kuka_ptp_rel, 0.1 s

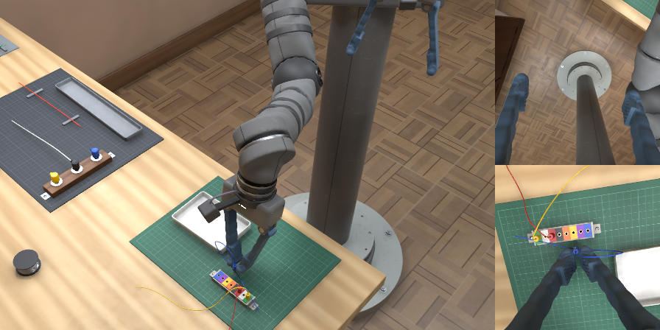R joints 44 -14 17 75 104 130 156, 657 -260 39, 15 -14 -98, -62 -78 1, 5. L joints 105 17 -82 105 -114 121 -152, 416 -12 313, 0 0 -100, -35 -94 0, 124. Camera 1276 -225 879, -72 -3 -70, -5 100 1

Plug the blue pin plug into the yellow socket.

R: PTP_REL {A1 0.67, A2 0.12, A3 0.22, A4 -1.05, A5 -0.31, A6 -0.06, A7 1.55}
R: GRIP(0.0)
